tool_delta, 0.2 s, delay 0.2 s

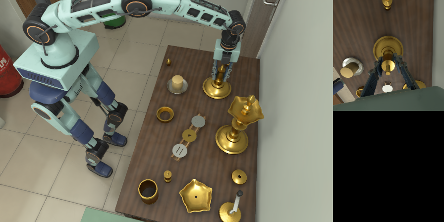R 234 838 725, 0 100 1, 98 0 -20, 35. Base. Camera 932, -1 84 54, 100 1 0

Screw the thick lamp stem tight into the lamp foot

R504503501500501595492 B500500500
